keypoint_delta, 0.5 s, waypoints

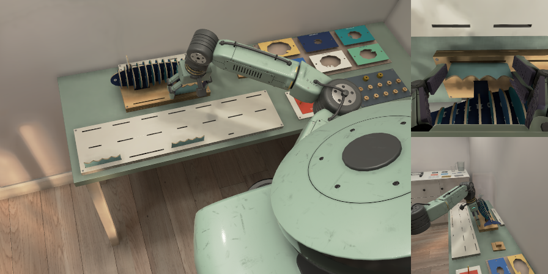R 31 931 751, -11 97 22, -95 -4 -31, 99. Base. Camera 971, 8 85 52, 100 -9 0

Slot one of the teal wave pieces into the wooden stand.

R502505499491499497509501503 B500500500
